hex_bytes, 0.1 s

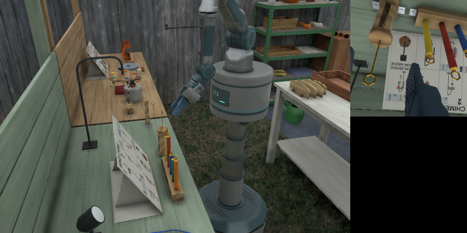R -8 615 1249, -57 80 -21, 15 -15 -98, 72. Base. Camera 1676, -1 45 89, 100 2 0

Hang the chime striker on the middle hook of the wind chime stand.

8967A085E83D72079E333800800800
